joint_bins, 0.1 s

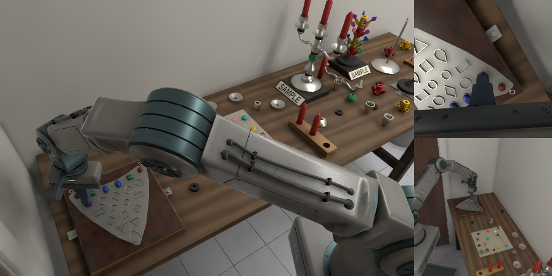R joints 8 62 -26 70 29 54 53, 656 -242 51, 0 1 -100, 100 -3 0, 0. Torso joints 517. Base. Camera 381 229 746, -4 -70 -71, -100 3 2

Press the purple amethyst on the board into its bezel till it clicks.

129 123 128 134 127 127 125 65 128 128 128 128
